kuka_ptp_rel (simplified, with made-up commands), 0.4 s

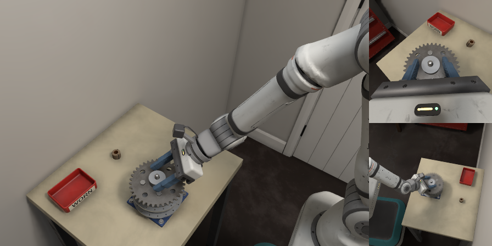R joints -4 15 137 -63 -30 -146, 535 135 110, 58 49 -65, 65 -76 0, 56. Torso joints 415. Camera 265 510 792, 32 -61 -72, -86 -50 4

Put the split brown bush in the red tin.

PTP_REL {A1 0.92, A2 -3.60, A3 -2.94, A4 -12.70, A5 1.63, A6 13.19}
